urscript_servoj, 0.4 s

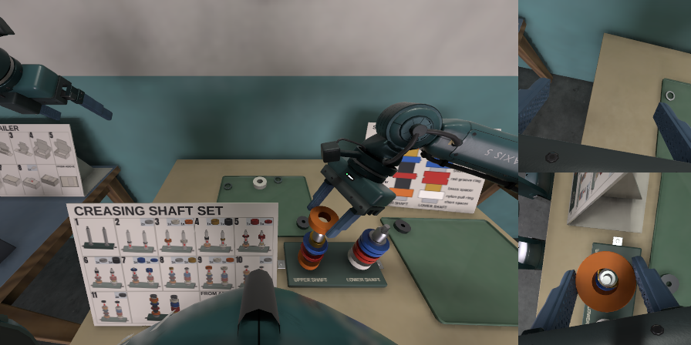R joints 84 58 -74 128 -69 81 -40, 321 -130 1055, -15 40 -90, 94 33 -1, 57. L joints 129 77 -104 105 -93 77 28, 502 409 1197, 61 0 -79, 0 -100 0, 110. Torso joints 425. Base. Head 0 41. Camera 114 0 1361, 75 0 -66, 0 -100 0
servoj([1.4671, 1.0165, -1.2936, 2.2287, -1.2096, 1.4161, -0.6929]) # right
rq_move(123) # right
servoj([2.2433, 1.3507, -1.8137, 1.8287, -1.6294, 1.3455, 0.4804]) # left
rq_move(0) # left
set_torso([0.425])
set_base([0.000, 0.000, 0.0000])
set_head([-0.0007, 0.7215])

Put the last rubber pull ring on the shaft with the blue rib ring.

servoj([1.4558, 1.0230, -1.2982, 2.2327, -1.2218, 1.4070, -0.6988]) # right
rq_move(148) # right
